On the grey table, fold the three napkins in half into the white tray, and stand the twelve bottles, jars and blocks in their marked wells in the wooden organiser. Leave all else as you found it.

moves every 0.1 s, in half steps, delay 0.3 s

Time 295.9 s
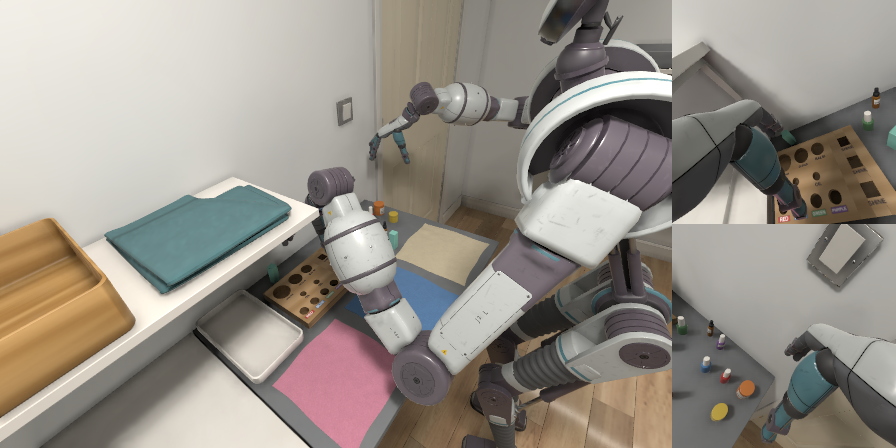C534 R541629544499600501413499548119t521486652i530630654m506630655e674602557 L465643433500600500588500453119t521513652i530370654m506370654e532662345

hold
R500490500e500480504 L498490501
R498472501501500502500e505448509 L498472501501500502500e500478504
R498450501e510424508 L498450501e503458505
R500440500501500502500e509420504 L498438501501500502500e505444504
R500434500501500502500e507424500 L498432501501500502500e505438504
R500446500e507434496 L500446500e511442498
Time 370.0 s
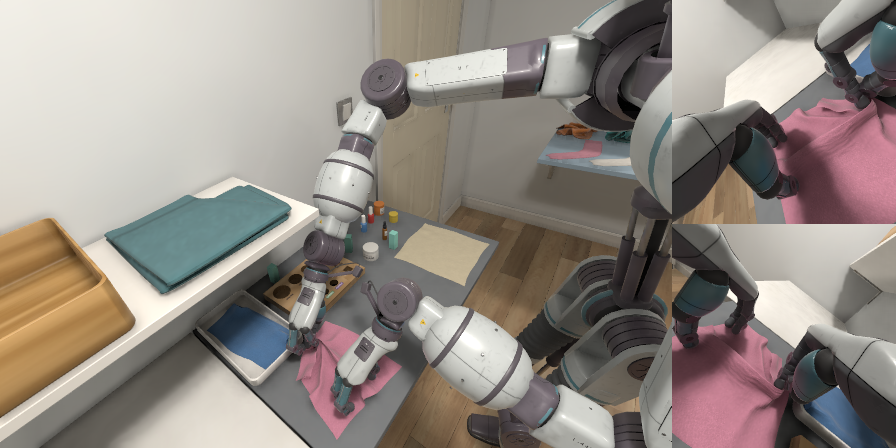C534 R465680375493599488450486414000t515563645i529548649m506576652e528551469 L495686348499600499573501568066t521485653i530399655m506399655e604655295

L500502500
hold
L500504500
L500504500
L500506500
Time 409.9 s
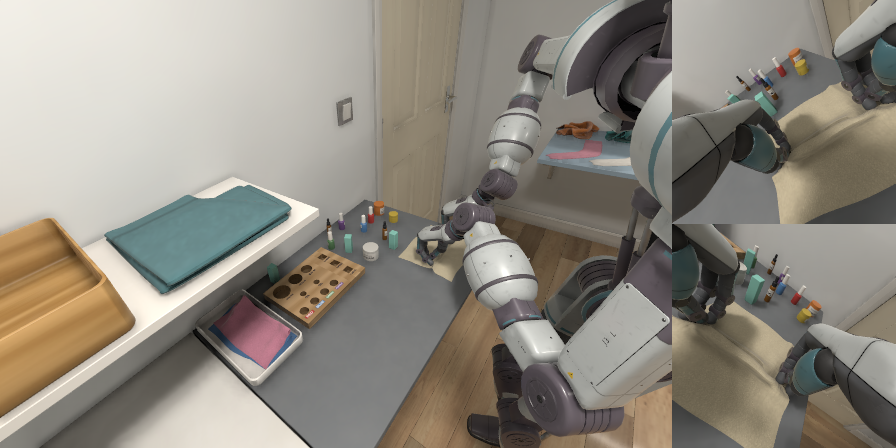C534 R592687490499600500417499556000t518573644i529559650m507550648e666552539 L564686455500600501575501434000t523441650i530425655m506442651e590657324

Lt500513500i500492500m501489500
hold
hold
Lt500500501
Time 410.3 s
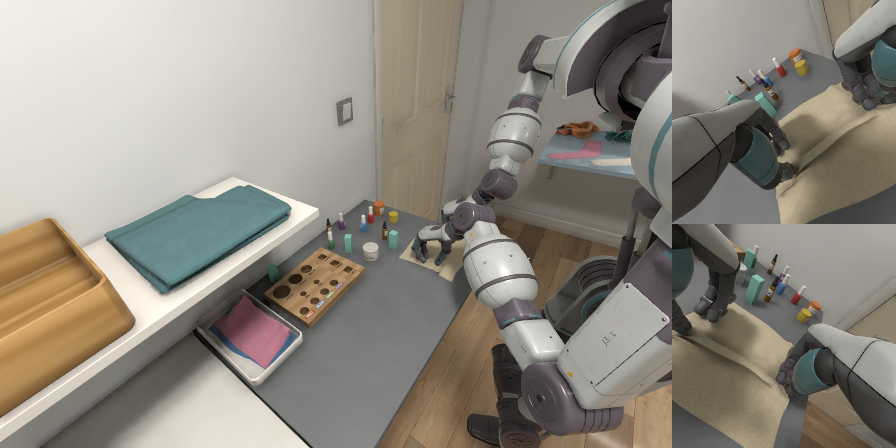C534 R592687490499600500417499556000t518573644i529559650m507550648e666552539 L564686455500600501575501434033t521468653i530415654m506416654e590657324

hold
L499502506
L498504508
hold
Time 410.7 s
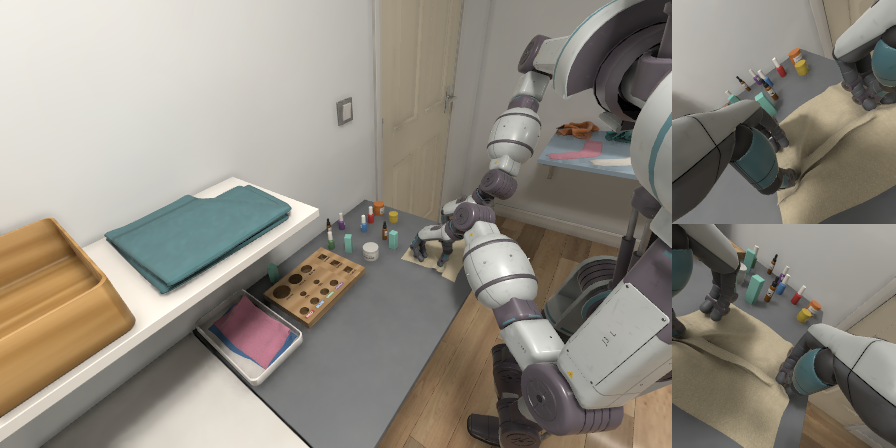C534 R592687490499600500417499556000t518573644i529559650m507550648e666552539 L564686455500600501575501434041t522473653i530412654m506412654e590657324

hold
hold
hold
R501502502 L501498502
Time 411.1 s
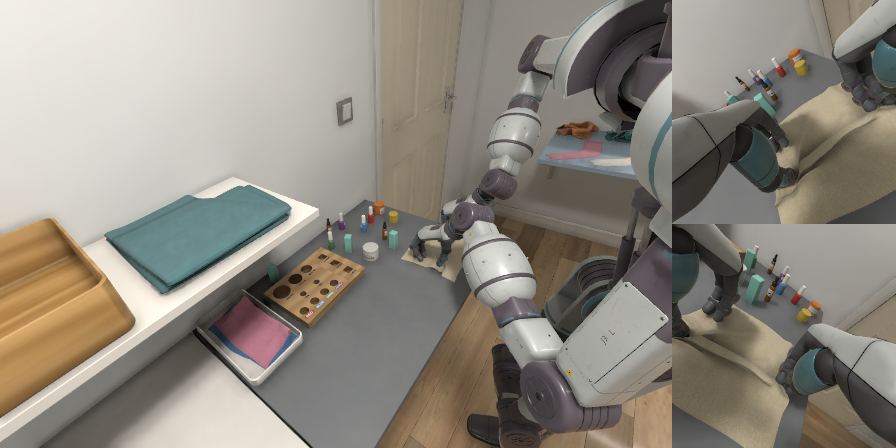C534 R592687490499600500417499556000t518573644i529559650m507550648e666552539 L563686456500600501575501434040t522472654i530412654m506412654e590657325

R501498502t506504498i500492497m500503502 L501494502t500501499i500499500m500499500
R499492503t504487506i500502502m499511505 L500490500
R498488501t503477509i500507504m499513505 L500488500t500501500i500498500
R500486500t502471510i500510504m499517506 L500488500i500499500
R500486500t502475510i500506503m499514507 L500488500t500501500i500499500m500499500
R500486500t502472510i500509503m499516507 L500490500t500501500
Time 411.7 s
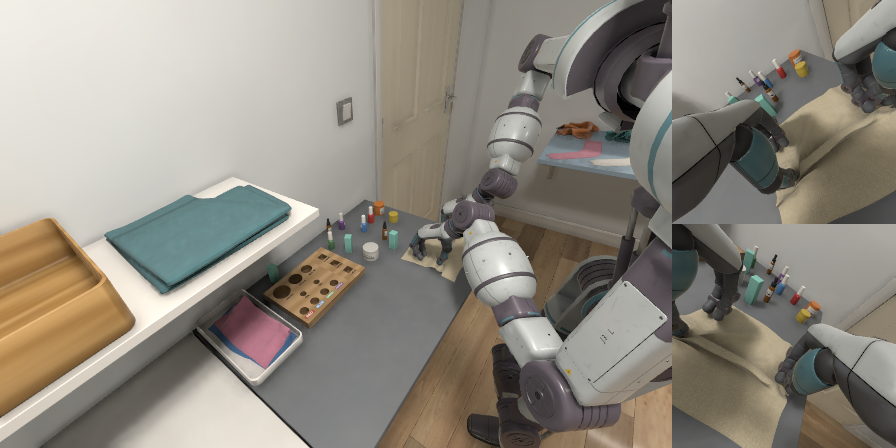C534 R592686491499600500417499556000t520573644i531562652m507551647e666551539 L563684456500600501575501434042t522473653i530411654m506411654e590657325

R500488500t501474510i500507501m498516507 L500492500t500502500i500498500m500498500
R502490499t500470511i501511501m497520507 L502492496t500502500i500498500m500498500
R502492496t500473510i501508502m497517507 L504492495
R506492494t499469510i502511504m497520507 L508494490t500503500i500497500m500497500
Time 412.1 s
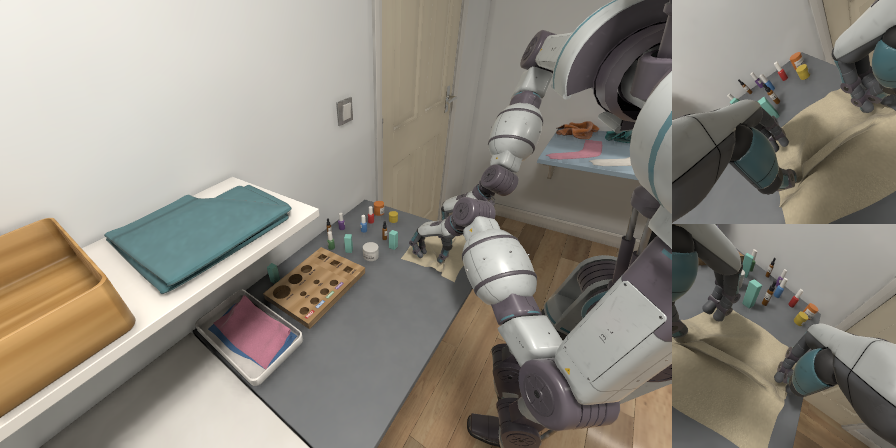C534 R592683491499600500418499557000t520573644i532562652m507552646e668549539 L563682456500600501575501434044t521474653i530410655m506410654e590657326

R507492493t499471509i502509504m496519507 L510496489t500502500i500498500m500498500
R509494495t498467509i502513504m496520507 L510498486t500504500i500497500m500496500
R507496493t497470509i503511505m496519507 L512498488t500502500i500499500m500499500
R507498493t497467509i503515505m496521507 L512498488t500503500i500498500m500498500
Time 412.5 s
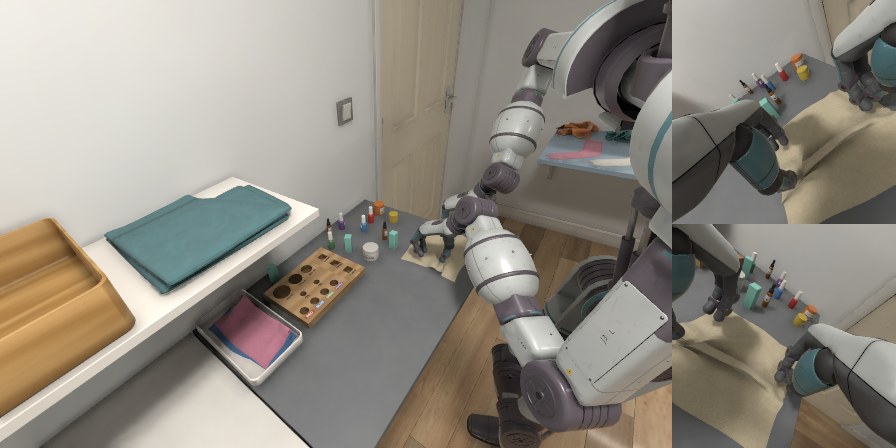C534 R593681490499600500417499557000t520573643i532562651m506554645e668548539 L565680454500600501575501434050t521477653i530407655m506407654e591657324

R506500494t496464509i502519505 L510500489
R505502497t495461509i503521505m495525508 L510504489t500501500
R505504497501500502500t495460509i504526506m495527509 L511504491501500502500e499500487
R505504497t495460509i505530508m494529510 L509504492
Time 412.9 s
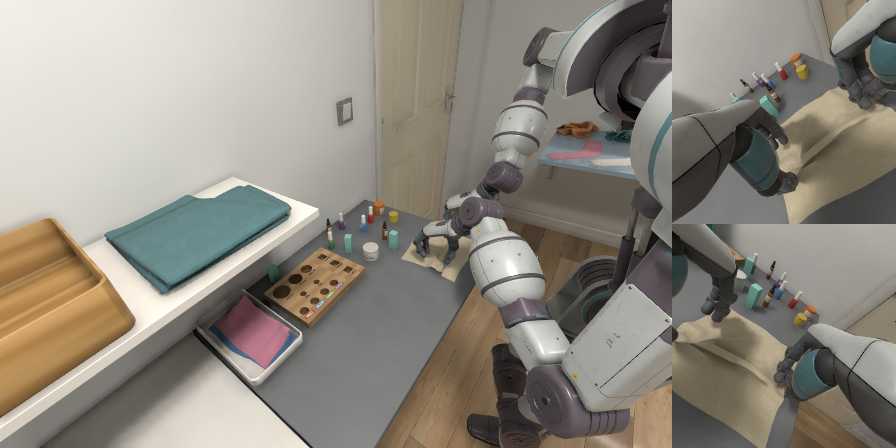C534 R594681488499600500418499557000t521571641i533560651m506556643e669548539 L567680452500600501575501434055t521480653i530405655m506405654e592657323

R502506496t494458509i505533508m494534511 L507506493
R502504499t497467504i500519501m499525505 L507506496
R502504499t501483502i498510499m502515502 L505504497
R502502499t503490502i497505498m503507501
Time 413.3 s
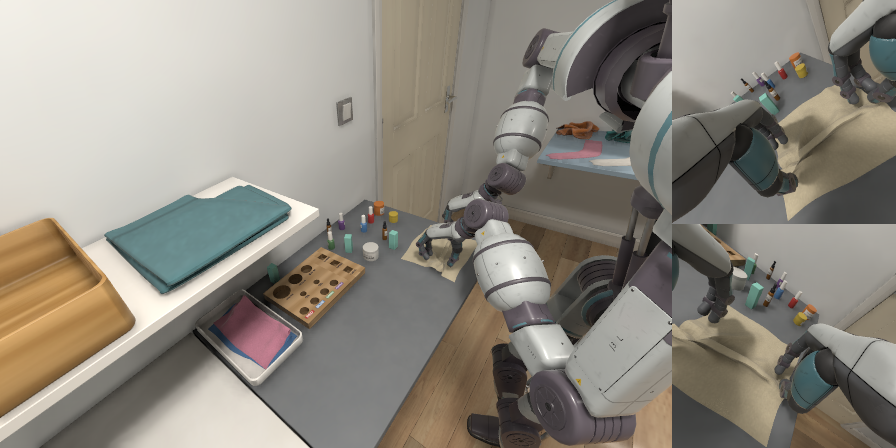C534 R595682488499600501418498557031t516535649i537588658m501584651e668549539 L569681450499600501575502434056t521480653i530404655m506404654e593657320

Rt503497502i497502499m503502501
Rt502500501i497500499m502500501
hold
R500502500t501501501i498499499m501499500 L500502500
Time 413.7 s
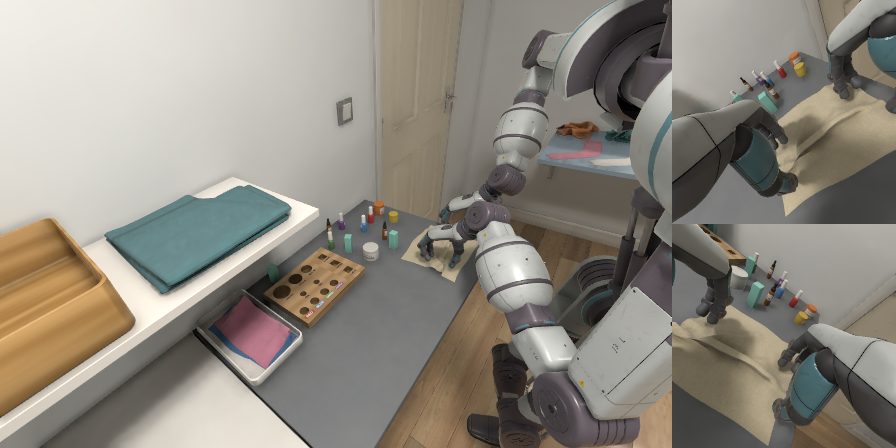C534 R595682487499600501418498557060t518518651i534597656m503598654e668549539 L570682449499600501575502434056t521480653i530404655m506404654e593657319

R500508500t501501501 L500508500
R501514497t501501501 L500516500
R500516496t501500500 L498520501
R498516497t501500500m500499500 L497518499499502498500
R499512498t501500500i499500499m501499500 L499512498
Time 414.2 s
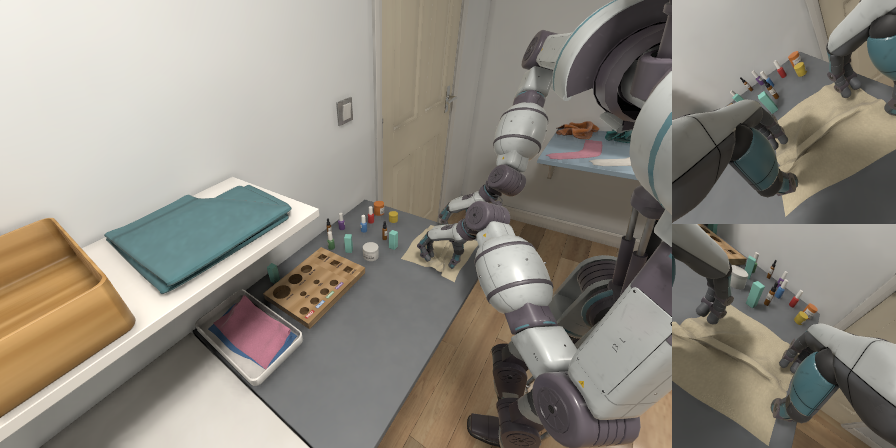C534 R595683487499600501418498557057t520519653i531596655m505598654e668550539 L570683449499600501575502434056t521480653i530404655m506404654e593657319

L500504500500500500500
hold
L500500500
hold
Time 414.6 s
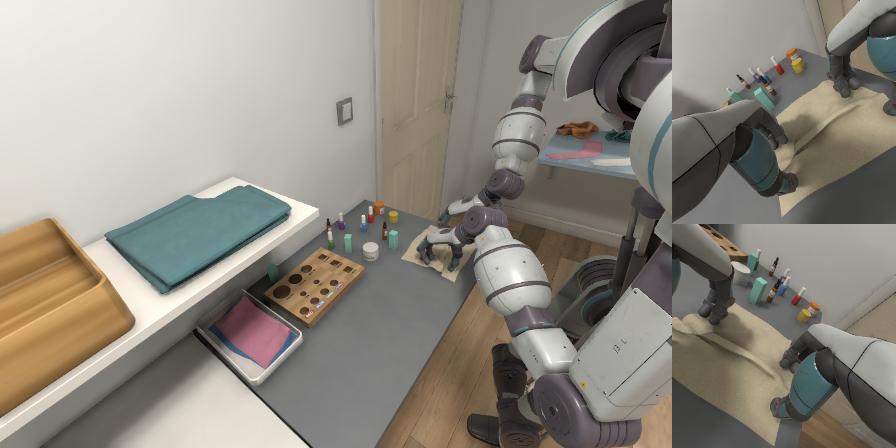C534 R595686487499600501418498556057t520519653i530596655m506597654e666553539 L569686449499600501575501434056t521480653i530404655m506404654e593657318

L500502500
L500502500
R500502500 L500504500
L500504500
R500502500 L500504500
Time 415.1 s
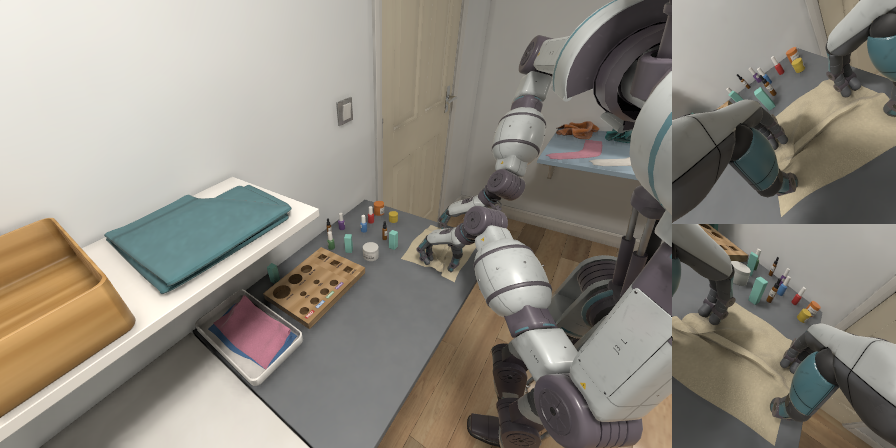C534 R595686487499600501418498557057t521519653i530596654m506597654e666553539 L569686449499600501575501434056t521480653i530404655m506404654e593657318

R500502500 L500504500
R500504500
Rt501498500i500502500m500502500 Lt501502500i500498500m500498500
Rt501494500i500507500m500507500 Lt501506500i500495500m500495500
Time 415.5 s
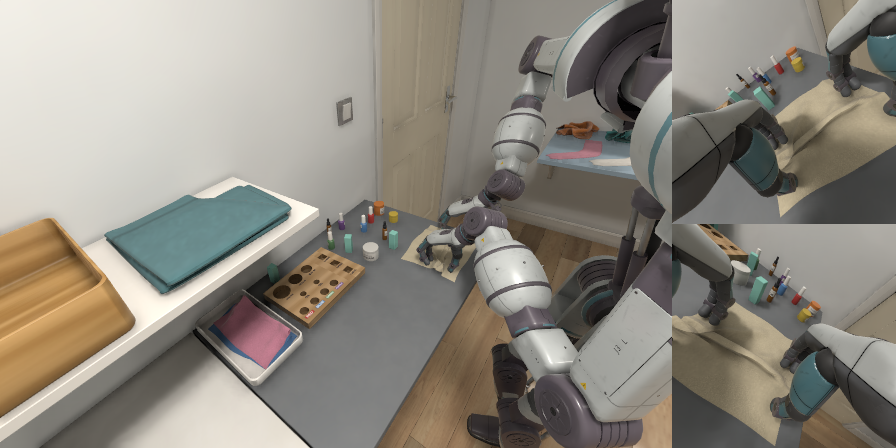C534 R595686487499600501418498557057t521519653i530596654m506597654e666553539 L569686449499600501575501434056t521480653i530404655m506404654e593657318

Rt501489500i500511500m500511500 Lt501511500i500491500m500492500
Rt501484500i500515500m500515500 Lt501516500i500490500m500488500
Rt501481500i500512500m500518500 Lt500519500i500489500m500485500
Rt501480499i500509500m500520500 Lt500520499i500489500m500482500
R500500500t500482498i500508500m500520499 Lt500520498i500489500m500481499
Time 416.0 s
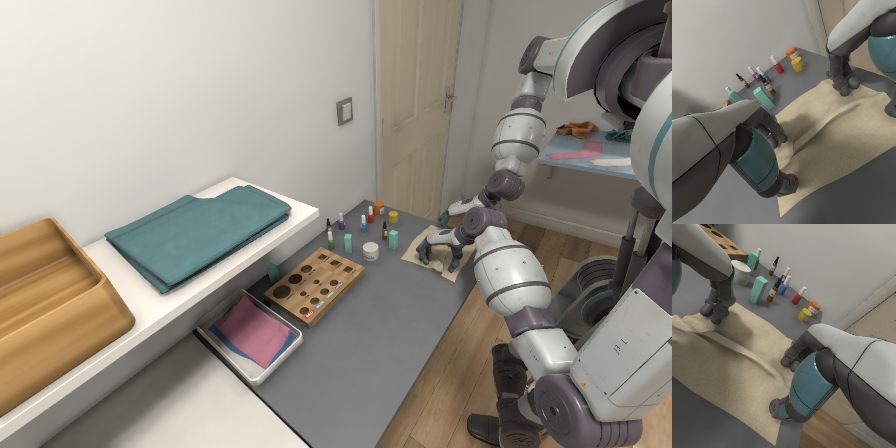C534 R595686487499600501418499557070t521513653i530605654m506604654e666553539 L569686449499600501575501434068t522486653i530397655m506398654e593657318

Rt499492500i500509500m499518498 Lt500509499i500490500m500480499
R498502501t499500501i500506500m499511499 Lt500501501i500492500m500484499
Rt500504501m500496501 Lt500496502m500499501
Rm500490502 Lt500496501m500507501
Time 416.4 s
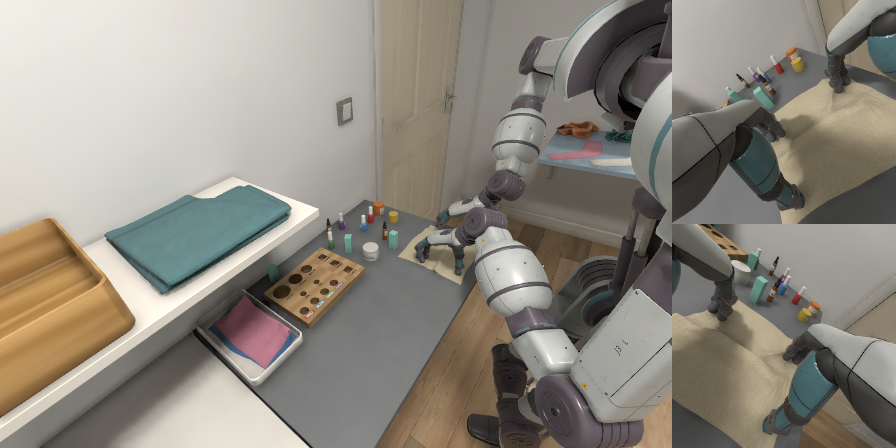C534 R595686487499600501418498557113t522489652i530619655m506627653e666553539 L569687449499600501575501434110t522510652i530383655m506377654e594657318

R500502500t500509502i500495501m500495502 L500504500t500491502i499505501m500505501
Rt500517503i500489502m500495502 L500504500t500480503i499512502m500505501
Rt500516502m500495501 Lt500469503i499519502m500508501
R500504500499500498500t500510501i500495500m501496500 Lt500474502i500513501
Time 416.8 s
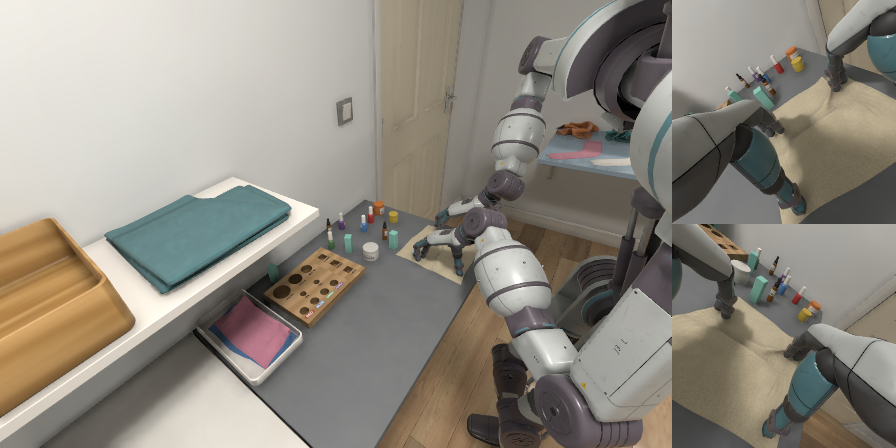C534 R595686487499600501418498557113t521492653i530623655m505628654e666553539 L569687449499600501575501434114t522509653i530377655m506373654e594657318

Rt501504500i500500499 Lt501485500i500506500m500504500
Rt501500500 Lt501495499i500499499
Rt500499500i500501500 Lt501499499i500497499m500499500
Rt500498500i500501500 Lt501501499i500496499
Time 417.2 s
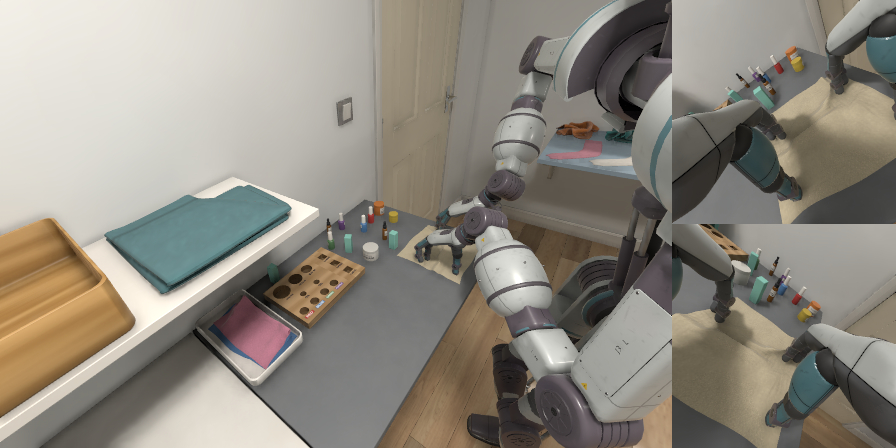C534 R595686487499600501418499557096t521504655i530613656m506626654e666553539 L570686449500600500575500434085t521492656i529393657m506380655e594657318

R500502500t500498499m500497500 L498506501
R500500500t500496499i500503499m500496500 L498502501t500504500i500495500
R500496500t500494499i500505499m500495500 L500498500t500509499i500492499
R500490500t500494499i500505499 L500494500t500511499i500492499
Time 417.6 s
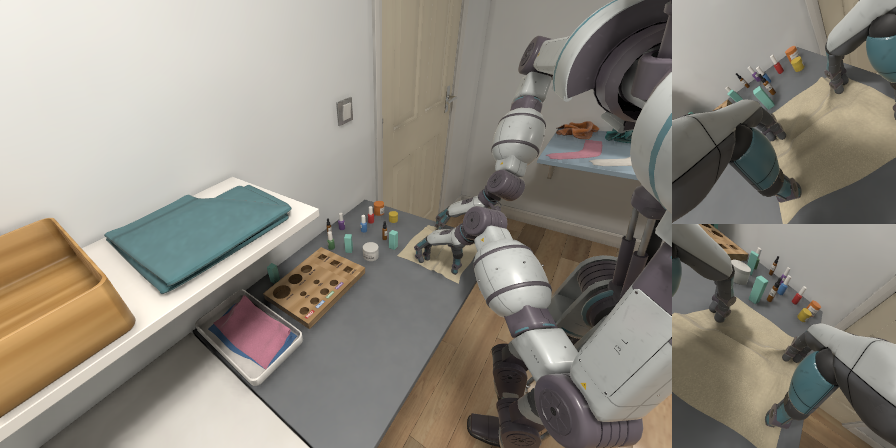C534 R595686487499600501418499557097t521503655i530614655m506626654e666553539 L569686449500600501575501434087t521493654i529390656m506381655e594657318

R500488500 L500488500501500502500m500500499
R500488500 L500486500
R498488501t501501500i500499500m500498500 L500488500t501500500m500499500
R498490501 L500492500t500499500i500501500m500501500
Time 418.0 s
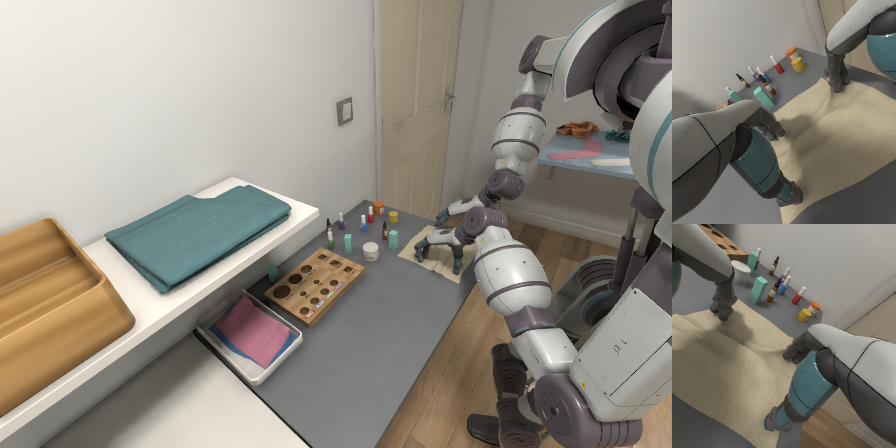C534 R595685487499600501418499557103t521497653i530619654m506621654e667552539 L569686449499600501575501434101t521502653i529381655m506380655e594657318

R498492501t500504500i500496500m500497500 L499492503t500497500i500503500m500504500
R497492502m500499500 L498492504t500496500i500505500m500505500
R493492504t500513501i500491501m500495500 L495492508t500495500i500505500m500505500
R491494505t500502500i500497500m500497500 L492494510t500495500i500505500m500505500
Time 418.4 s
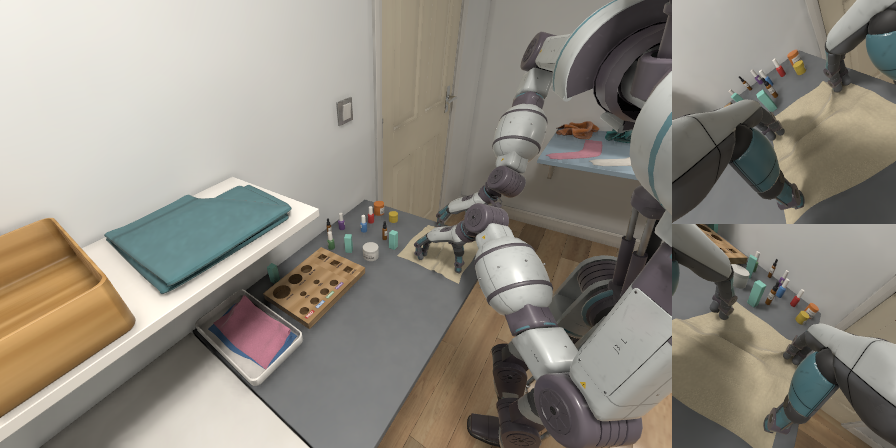C534 R595683487499600501418499557102t521497653i530619654m506619654e668550539 L569683449499600501575502434102t521503653i529381655m506380654e594657319

R490496506t500503500i500495500m500495500 L490496511t500495500i500505500m500505500
R490496506t500502500i500496500m500495501 L490498511t500496500i500505500m500505500
R490498506t500507500i500495500m500492500 L490498511501500502500t500496500i500505500m500505500
R490500506t500504500i500495500m500495500 L492498510t500496500i500505500m500505500
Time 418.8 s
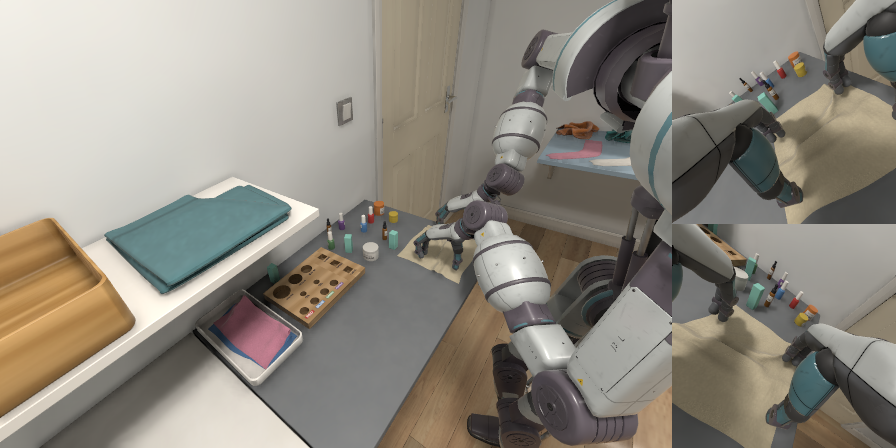C534 R594681488499600501418499557089t521505654i530612655m506615654e668549539 L568682451499600501575502434089t522497653i529388655m506387654e593657321

R491500505500498500500t500505500i500495500m500494500 L491500508t500493500i501505500m500507500
R491502505i500495500m500495500 L491502508t500491500i501505500
R493502507t500506500i500495500m500493500 L493502507t500490500i500505500m500505500
R493504504t500508500i500495500 L494504509t500496500i500505500m500505500
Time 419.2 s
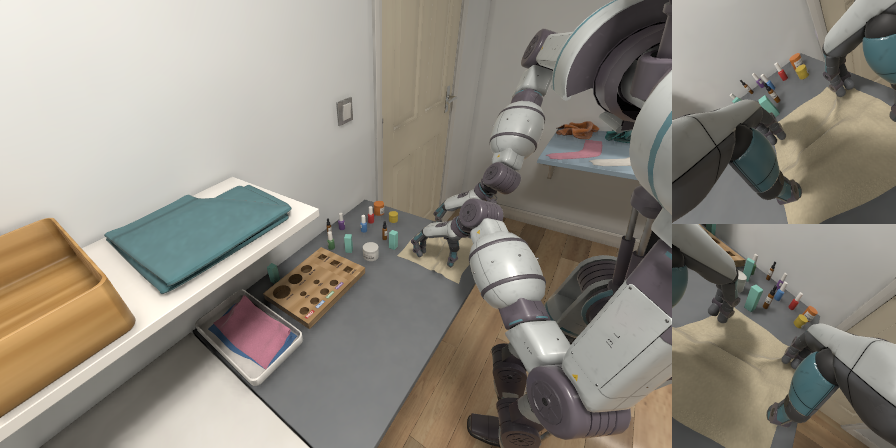C534 R591681489499600501417499556077t521509653i530606655m506608654e668549539 L566681453498600501575502434078t522492653i529394655m506393654e592657323

R495504503501498502500t500509500i500495500m500495500 L493504507t500497500i500505500m500505500
R497504502t500503500i500495500m500495500 L496504505t500497500i500505500m500505500
R498502504t500503500i500496500m500495500 L497502502i500505500m500504500
Rt500505499i500496499m500498499 Lt500496500
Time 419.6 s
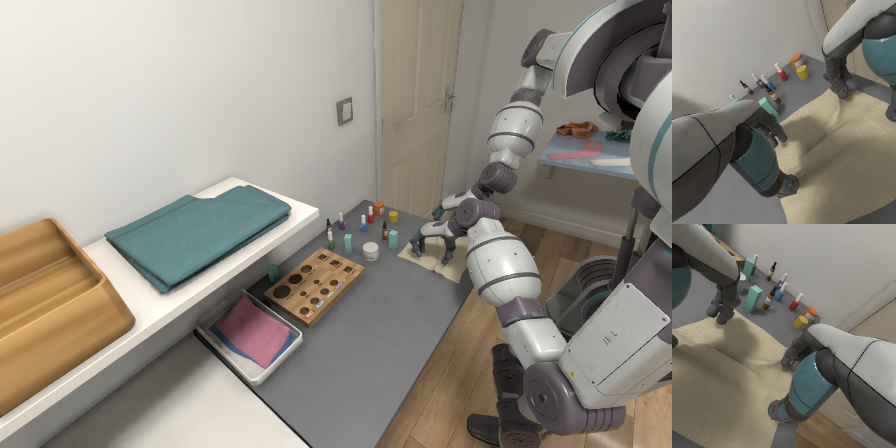C534 R590681490499600501417499556063t521517654i530599655m506600655e667549539 L564682455498600501575502434062t522483653i530400655m506400654e591657324

Rt501517498i500489499m500495499 Lt500493499i500505499m500503499
Rt500501500i500499500m500499500 Lt499500500i500501500m500501500
Ri500503501 Lt500501500i500499500
R502502499t499491501i500506501m500502501 L500502500t500503500i500497500m500498500
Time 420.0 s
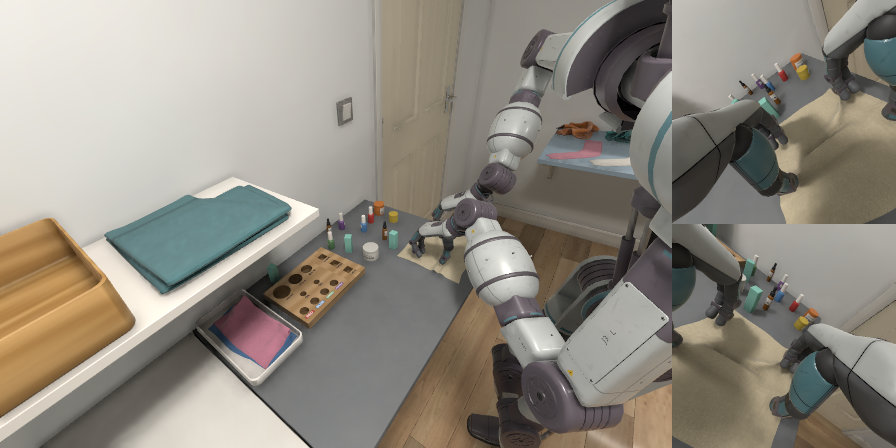C534 R589682491499600501417498555051t522523653i530593654m506595654e667549539 L564682455498600501575502434053t522479653i530406655m506405654e591657325

R502506499i500503500 L500506500i500498500
R502512496t500497500i500502500m500502500 L503510501t500503500i500497500m500497500e494498499
R504516495499500498500t500497500i500503500m500503500 L503514501499500498500
R504516495i500502500m500502500 L501514502t500503500i500497500m500498500
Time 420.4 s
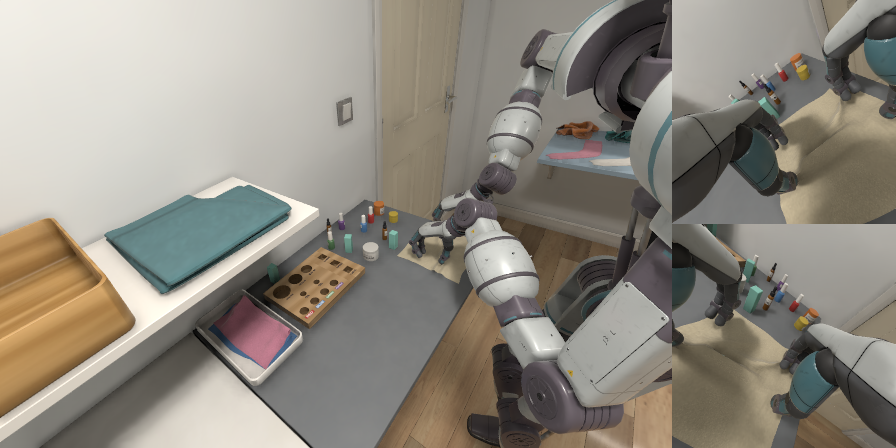C534 R590682490499600501417498555052t521522653i530594655m506595655e667550539 L563682455498600501575502434053t521479653i530405654m506405654e591657324

R503512498t500497500i500502500m500502500 L503512501
R502508499 L502506499t500501500
hold
hold
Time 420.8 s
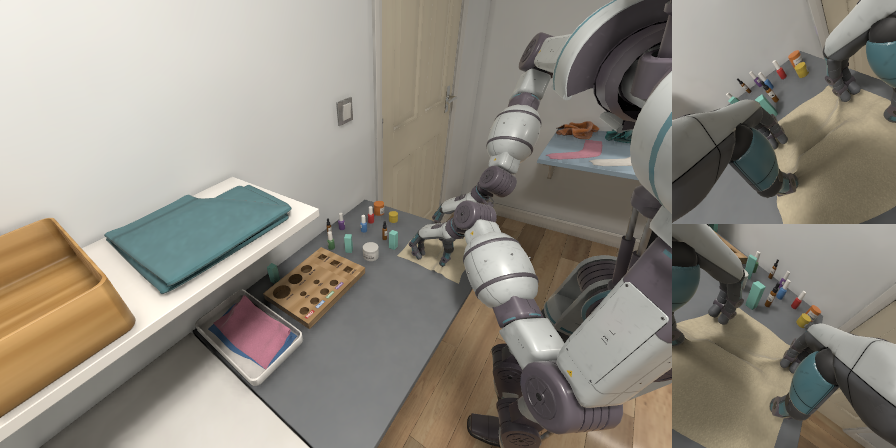C534 R590685490499600501417499555058t521519653i530597655m506597655e666552539 L564685455499600501575502434059t521482653i530402654m506402654e590657324

hold
L500502500
R500502500 L500504500
L500506500
R500504500
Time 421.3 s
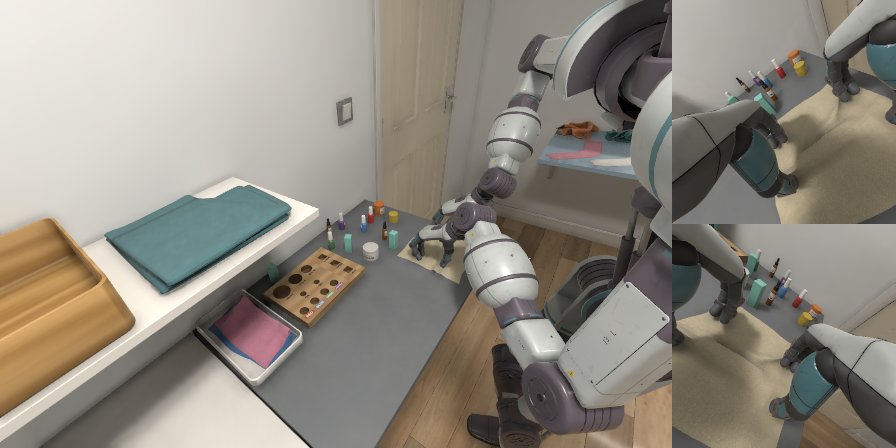C534 R590686489499600501417499555060t521518653i530598655m506598655e666552539 L564686455499600501575502434060t521482653i530402654m506402654e591657324

R500504500 L500504500
R500504500
L500506500
Rt501500500
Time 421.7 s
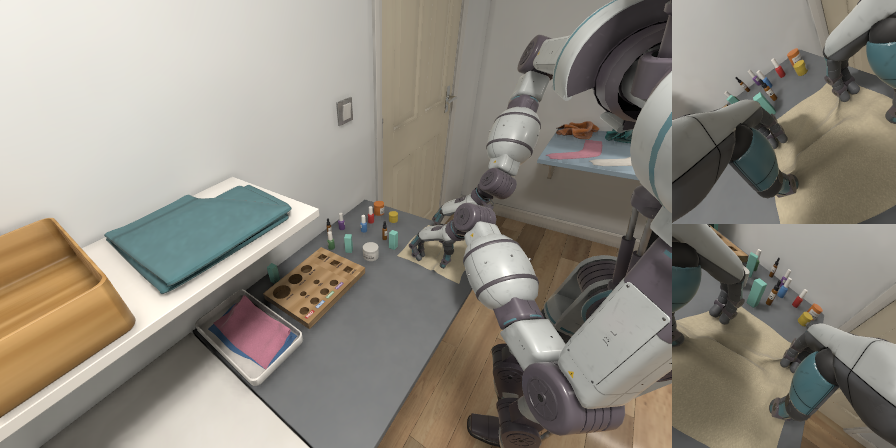C534 R590686489499600501417499555060t521517653i530598655m506598655e666553539 L564686455499600501575501434060t521482653i530402654m506402654e591657324

Rt501504500i500497500m500497500 L500504500t501497500i500503500m500503500
Rt501508500i500493500m500493500 Lt501493500i500506500m500506500
Rt500511500i500490500m500490500 Lt501490500i500509500m500509500
Rt500512500i500488500m500489500 L498504501t501488500i500511500m500510500
Rt500511500i500487500m500489500 Lt501488500i500511500m500511500
R501502502t500511500i500487500m500495500 L497504502t501488500i500511500m500511500
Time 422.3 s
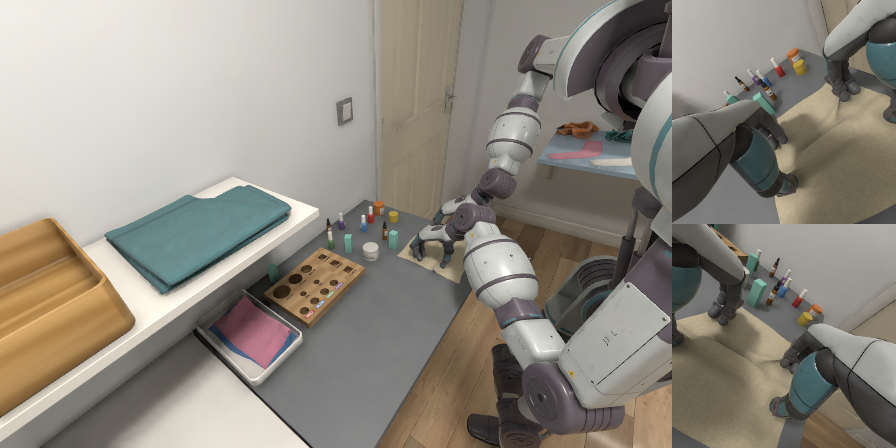C534 R590686489499600501417499555050t521522654i530594655m506592655e666553539 L564686455499600501575501434052t521481653i530408654m506408654e591657324

Rt500505499i500498499m500495499 Lt501488499i500504500m500504500
R502504499t500504500i500502499m500496500 L497504502t500487499i500503500m500503500
Rt500503499i500493499m500499500 L497502502t501485497i500507498m500504499
Rt502517495i500482496m500496498 Lt503473493i499517495m500510497
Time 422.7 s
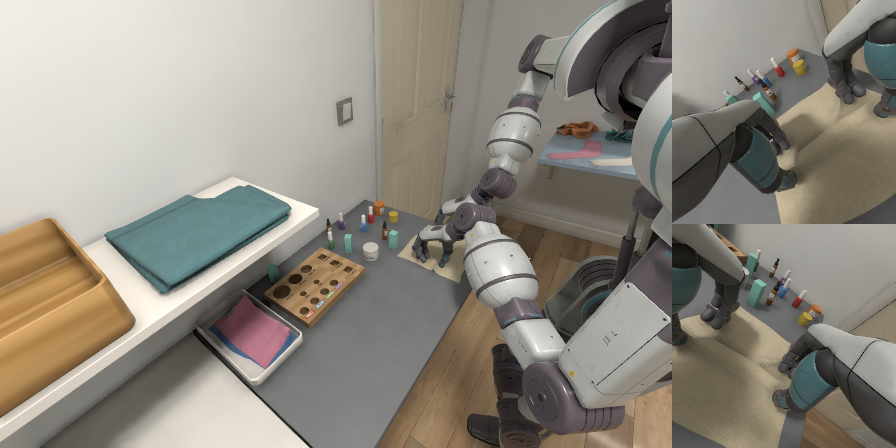C534 R590686490499600501417499555028t521534653i530583655m506582654e666552539 L564686455500600500575501434033t521474654i530420654m506420654e591657324

Rt504530489i499473492m500491496 Lt504465487i499524491m500514495
R500502500t504531488i499477492m500489496 Lt503474489
R500502500t502517493i500489496m500493498 L502502499t502488495i500511497m500506499
Rt502510497i500491497m500498500 L502504499t502494498i500508498m500501501
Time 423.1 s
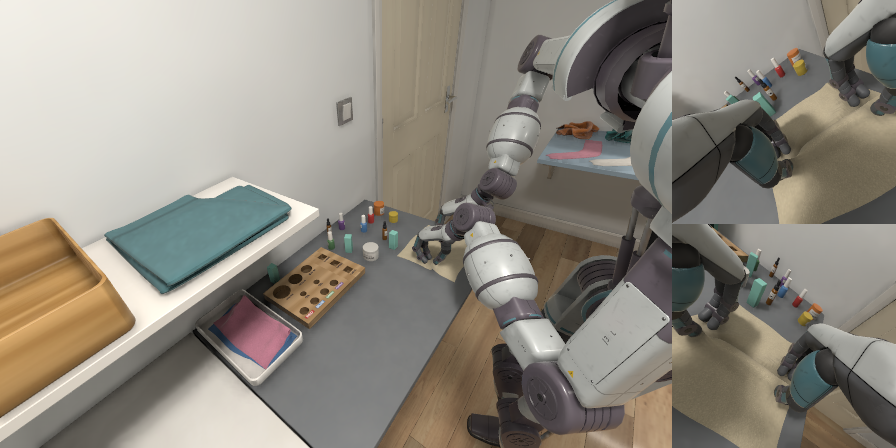C534 R591687489499600501417499555000t523551649i530567651m506576652e666553539 L564687455499600501575501434000t523448648i529434650m506430651e591657324

R500504500t499483506i500511503m500509504 L500506500t501500501i500506499m500499502
Lt500503502i500503500m500498502
R500500500i500511503 L500498500m500499502
Rt499488502i500508502 Lt501499501i500503500m500501501
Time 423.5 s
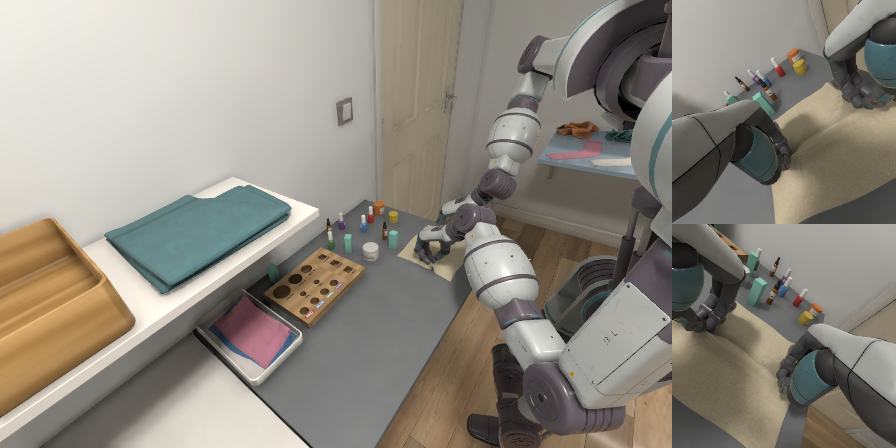C534 R591687489499600501417499555000t522553649i530568652m506572652e665553539 L564687455499600501575502434000t522448649i529434652m506435651e591657324

Rt500490502i500506502m500502501 Lt501498500i500504499
Rt500490502 Lt501497499i500504499m500502500
Ri501505502m499502501 Li500504499
Rt500493501i501505501 Lt501500500i500502500
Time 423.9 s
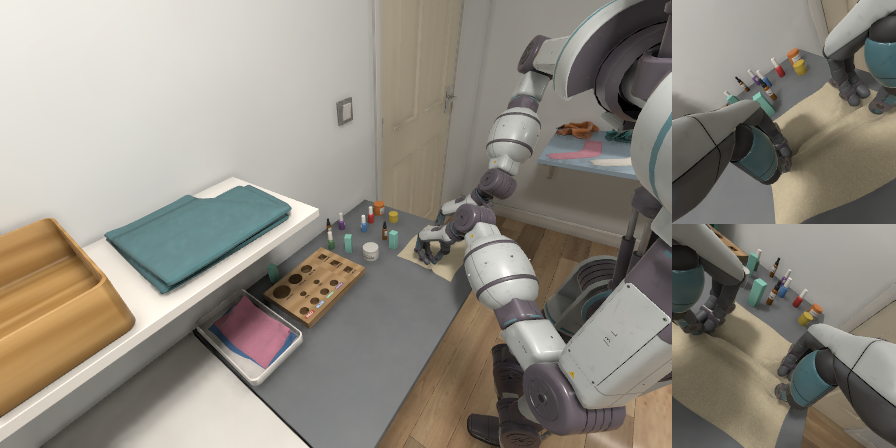C534 R590686489499600501417499555016t521541652i530577654m506578654e666553539 L564687455499600501575502434000t522451651i529435653m506434653e591657324

Rt500498501i500501501m500499500 Lt500499500i500503499
R501504502t500504500i500496500m500495500 L500502500t502488496i500510496m500504498
R501502502i500495500m500494500 L500504500t503475490i499518492m500508496
Rt500506500i500493500m500494500 Lt504472487i499520491m500509496
Rt500505500i500492499m500494500 L500504500t505472487i501520490
Rt500505500i500497499m500494500 Li502521490m501506497
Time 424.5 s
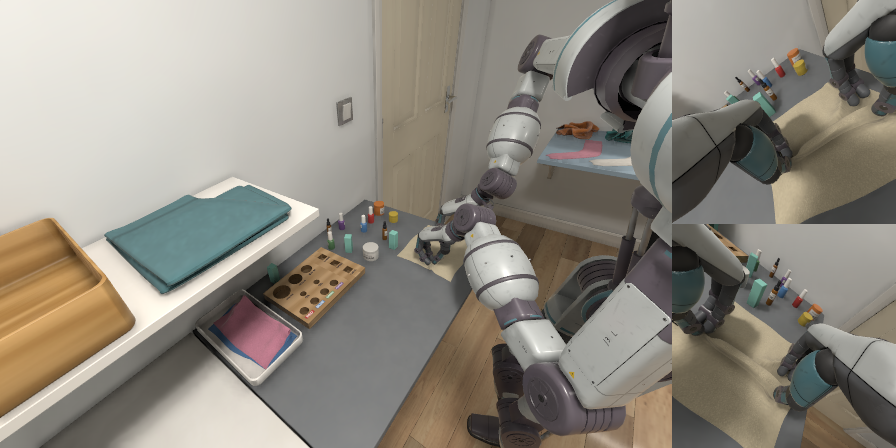C534 R590686489499600501417499555017t522539654i530577655m506576655e666552539 L564687455499600501575502434000t521449650i529437653m506438652e591657324

Rt500505500m500494500 Lt506472487i500522489m501506497
R502502499t500505500m500494500 L501502502
Rt500506500i500501500m500494500 Li498522490m501507497
Rt500506499m500495499 Lt505472487
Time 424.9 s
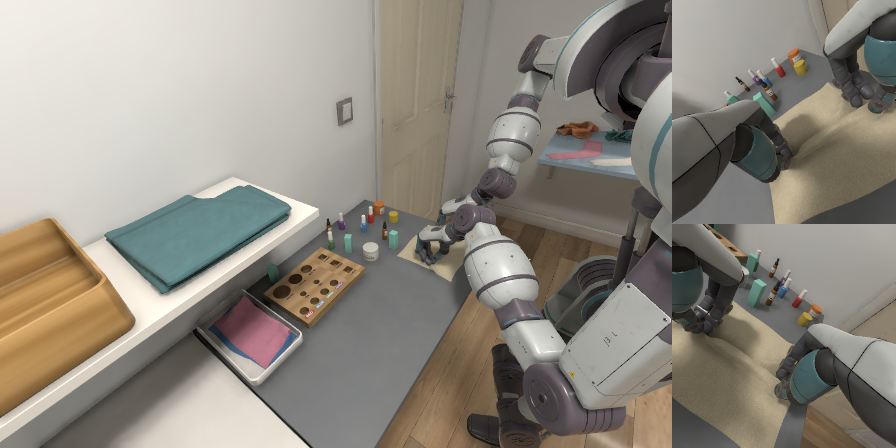C534 R590686489499600501417499555004t522545654i530572655m505568655e666552539 L564687455499600501575502434000t520447650i530437653m506441651e591657324

Rt500507498i500496499 Li498523489
Rt502521492i499486495m501491495 L500504500m500507497
Rt503533485i499478491m502487493 Lt505470486i498523489
Rt504537482i499477490m502487493
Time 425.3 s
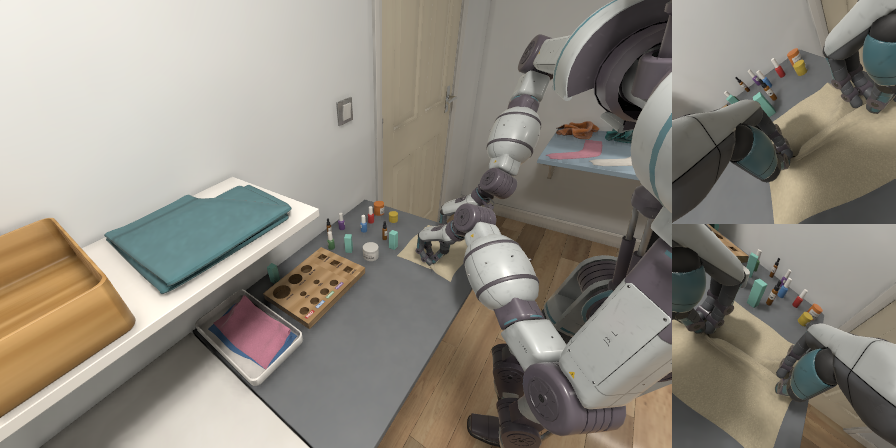C534 R591686489499600501416499555000t522548654i530573655m505564656e666553539 L564687455499600501575502434000t520448650i530438654m507442651e591657324

Rt504536482 L501502502i498524488m501507496
R499502503m499487493 Lt506470485i497524488
Lt506469485
Li498525488
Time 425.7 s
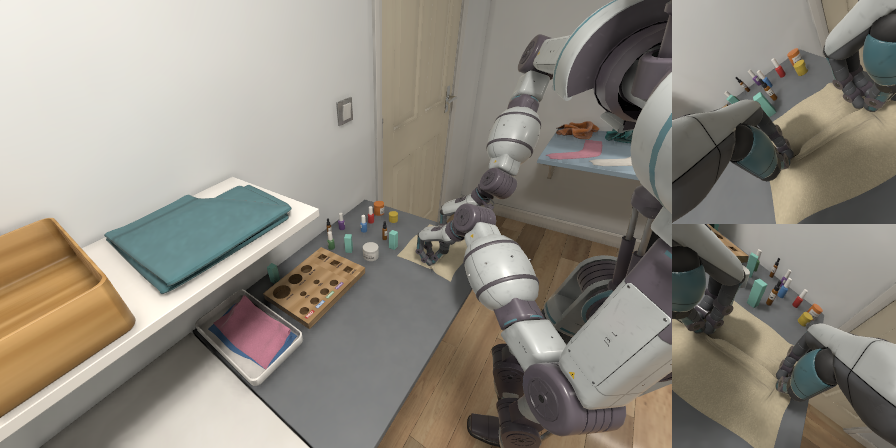C534 R591686489499600501417499555000t523552653i530568654m509562655e666552539 L564687455499600501575502434000t520447651i531438654m505443651e591657324

L500504500
Lm502507497
hold
Lt506468485
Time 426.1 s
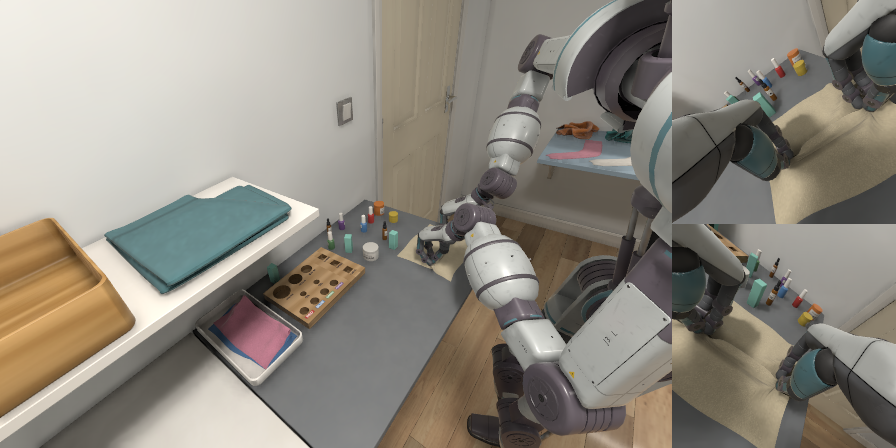C534 R591686489499600500417499555000t523552653i530568654m504558653e666552539 L564687455499600501575502434000t520447651i530439654m505444651e591657324

hold
Li498525487m501508495
R501500502 L500502500
R501498502 L500498500
R500494500501500502500 L498494501i498526487
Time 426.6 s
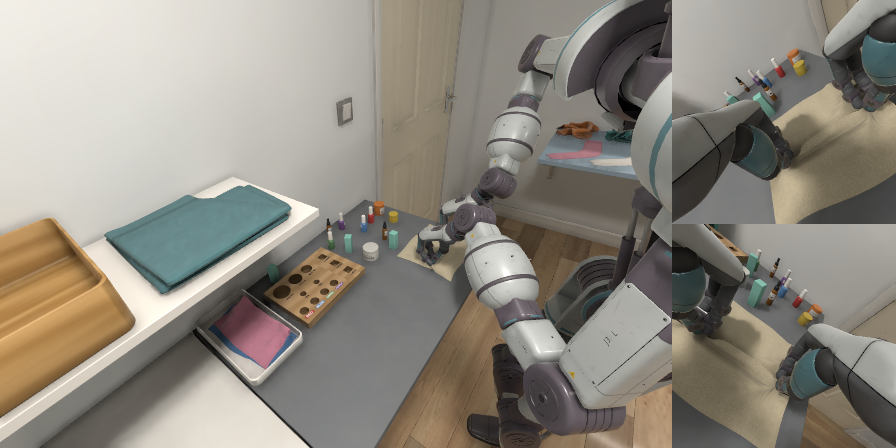C534 R591686489499600500416499555000t523552653i530568654m504558653e666552539 L564687455499600501575502434000t520448652i530439654m506444652e591657324

R500488500m503492495 L498486501501500502500m502507496
R500484500502500503500 L499480498t506468484
R500482500502500503500i498479490m502491495 L501480497502500503500
R499482498503500505500 L502480499502500503500m501508495
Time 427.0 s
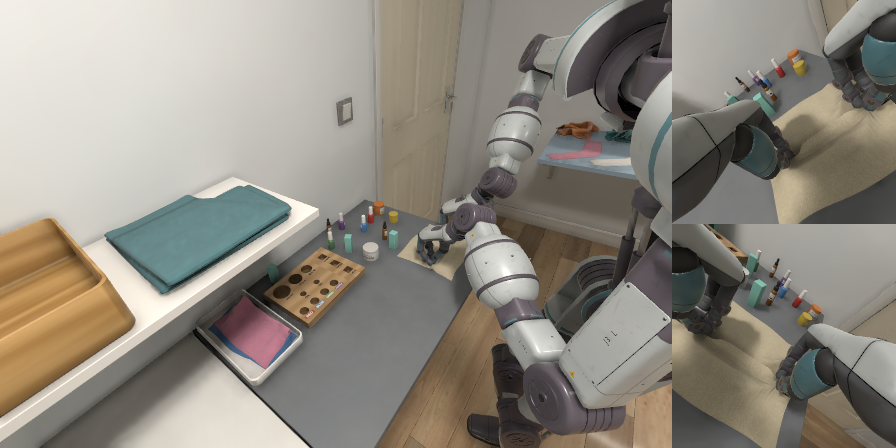C534 R591685489499600501416498555000t522554652i530568654m504557653e666551539 L564686456499600501575502434000t520447651i530438655m505444652e591657324

R499480498503500505500i495481491 L500480500505500504500
R500486500502500503500i491486493 L498484501t506468484
R500494500i493483492 L500494500501502502500t503488496i499509495m501497500
Ri499478490m498497496 L500498500
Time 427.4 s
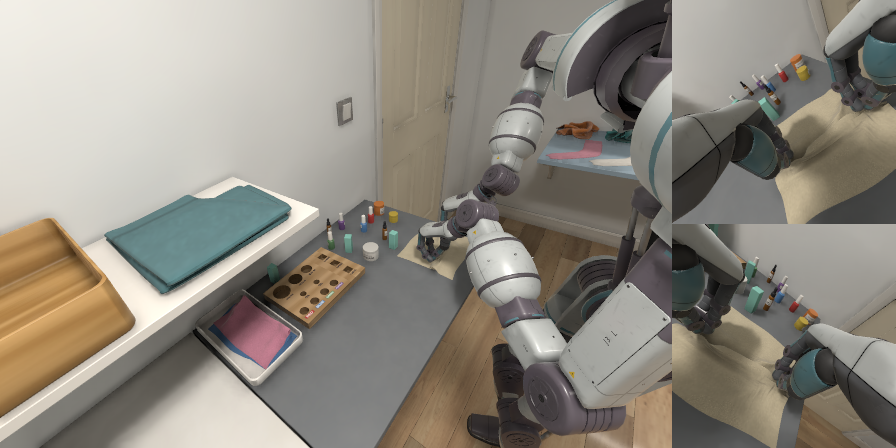C534 R590681489496600503417495555000t525557651i538563652m510557652e668549539 L564681455496600503575505434000t520447651i530438655m505444652e591657324

Lt503484494i499512494
Rt504529484i503479490m498498497 Lt505473488i498521490m501505497
Rt504522489i505484493m498501500 Lt504479490i498516492m500502498
Rt503514493i502489495m498503501 Lt501500497i500497499m499489501
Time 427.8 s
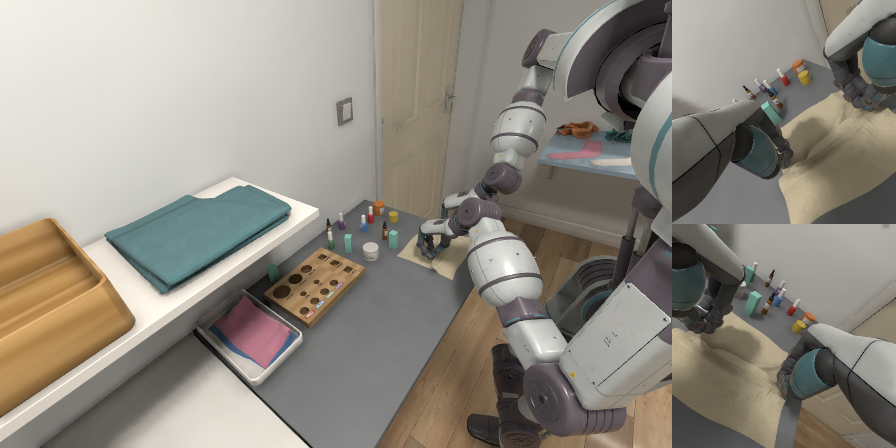C534 R590680489495600503417494555000t521556651i525569654m508555651e668549539 L564680455495600504574506433000t521446651i531436655m505441652e591657323

Rt501505497i497496498m499505503 Lt500505500i500497500m500492502
Rt500498500i499500500m499507504 L500498500499500498500t500514502i501491501m499488503
Rt499493501i500502501m499508504 Lt500511503i500493501m500494502
Rt499493501i500502501m498508504 L498498501499498498500t500511502i500492501m500493501
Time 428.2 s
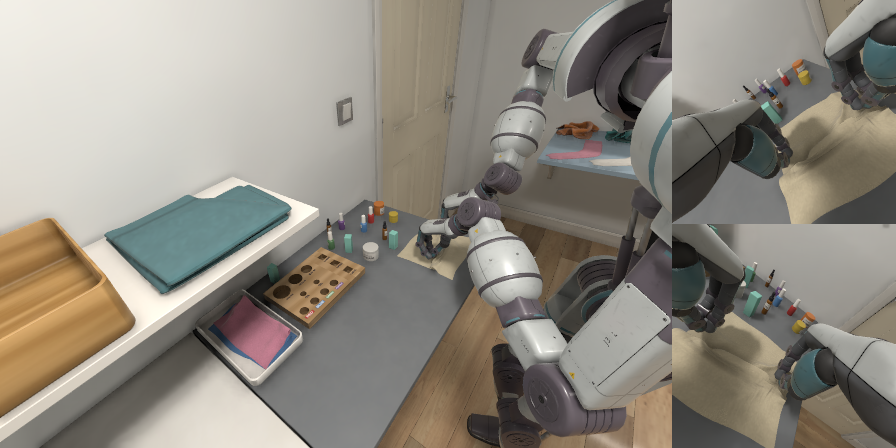C534 R590680489495600503417494555000t521559650i532568654m505557650e668549539 L564680455495600504574506433000t520446650i531433654m505436652e591657323

L498500501t500505501i500497500m501496500
Rt500504499i499496499m500499500 L498500501t501506501i500495500m501494500
Rt503520493i499487495m501493497 L498500501499500498500t501502500i500498499m500497500
Rt505532485i499479490m502489494 Lt501504500i499495500m500495500
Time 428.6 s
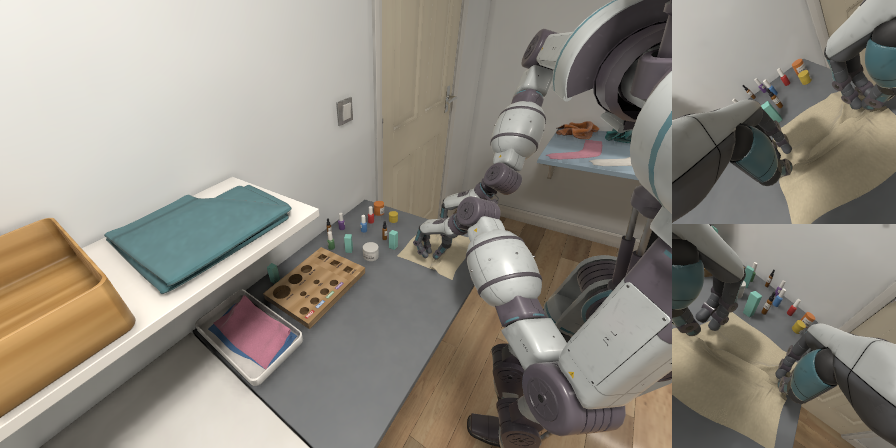C534 R590680489495600503417494555000t521552651i531571655m504565655e668549539 L564679455496600503575505434014t520459653i531425655m505426655e591657324

Rt504527487i499481491 L498500501499500498500t500502500i499498500m500498500
Rt503517491i498487494m501496497 L497502499497500499500t500504500i499496500m501496500
Rt502505497i496494498m501499500 Lt500507501i500494500m500493500
Rt501498500i497498500m501501501 L498502501499500498500t500510500i500491500m500490500
